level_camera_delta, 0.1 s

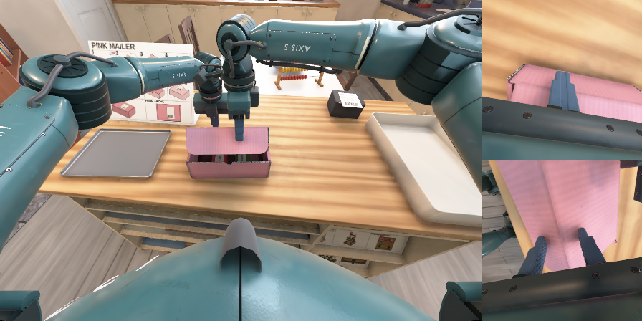R -4 301 383, 1 100 3, -1 -3 100, 48. L -89 394 518, 0 100 9, 100 0 0, 0. Base. Head 0 48. Camera 1273, 0 74 67, 100 0 0

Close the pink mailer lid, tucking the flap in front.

R501512501514500500499 L499500500500500500501 B500500500
